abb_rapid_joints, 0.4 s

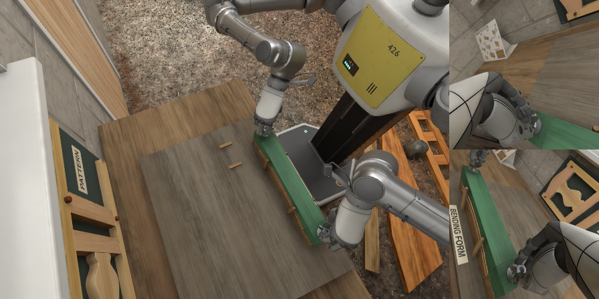R joints 71 43 -58 130 -124 82 -122, 440 4 160, 0 0 -100, 78 63 0, 11, tips 16 34 134, 26 61 136, 6 62 136, -11 47 60. L joints 65 87 -63 137 -121 100 -65, 442 360 160, 1 2 -100, -64 -77 -2, 11, tips 16 -34 134, 25 -60 136, 7 -62 135, -11 -46 60. Torso joints 688. Base. Camera 719 318 835, -16 -40 -90, -92 39 -1
T_ROB_R: MoveAbsJ [70.7,42.9,-58.3,129.8,-124.2,82.2,-121.7], vmax, fine, tool0;
T_ROB_R: g_MoveTo 10.8;
T_ROB_R: Set_thumb [15.9,34.4,134.4];
T_ROB_R: Set_index [26.0,60.5,135.6];
T_ROB_R: Set_middle [6.4,62.2,135.5];
T_ROB_R: Set_ring [-10.9,47.0,60.1];
T_ROB_L: MoveAbsJ [65.1,86.9,-63.1,137.4,-120.5,99.9,-64.9], vmax, fine, tool0;
T_ROB_L: g_MoveTo 11.1;
T_ROB_L: Set_thumb [15.8,-33.9,134.0];
T_ROB_L: Set_index [25.5,-60.5,135.7];
T_ROB_L: Set_middle [6.9,-62.0,135.2];
T_ROB_L: Set_ring [-10.8,-46.2,60.1];
Set_torso [688.4];
Set_base [0.0,0.0,0.0];

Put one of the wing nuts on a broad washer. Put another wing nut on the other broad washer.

T_ROB_R: MoveAbsJ [69.6,42.8,-59.1,129.8,-125.6,81.5,-121.8], vmax, fine, tool0;
T_ROB_R: g_MoveTo 0.0;
T_ROB_R: Set_thumb [15.9,52.4,128.5];
T_ROB_R: Set_index [23.8,51.0,131.6];
T_ROB_R: Set_middle [5.8,52.4,130.8];
T_ROB_R: Set_ring [-10.8,46.4,60.2];
T_ROB_L: MoveAbsJ [64.0,86.4,-63.7,137.5,-122.1,99.4,-64.2], vmax, fine, tool0;
T_ROB_L: g_MoveTo 0.2;
T_ROB_L: Set_thumb [17.8,-49.8,129.0];
T_ROB_L: Set_index [22.8,-48.6,131.3];
T_ROB_L: Set_middle [6.1,-55.3,132.0];
T_ROB_L: Set_ring [-10.8,-46.1,60.4];
Set_base [0.0,0.1,0.0];
